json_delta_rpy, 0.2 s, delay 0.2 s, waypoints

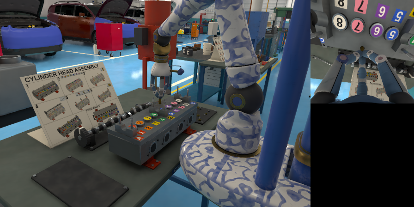R 437 -105 169, 0 0 -100, 32 95 0, 0, tips 0 -7 148, 6 4 148, -8 4 148. Base. Camera -86 712 507, 52 -77 -37, -82 -57 2

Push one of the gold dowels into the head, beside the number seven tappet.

{"arm": {"position": {"x": -0.3, "y": 0.2, "z": -18.0}, "rotation": {"roll": 0.4, "pitch": 0.1, "yaw": 0.1}, "grip": 0.09, "thumb": {"thumb_x": 0.0, "thumb_y": 22.3, "thumb_z": -14.1}, "index": {"index_x": -26.5, "index_y": -16.3, "index_z": -22.5}, "middle": {"middle_x": 25.2, "middle_y": -14.4, "middle_z": -20.5}}}
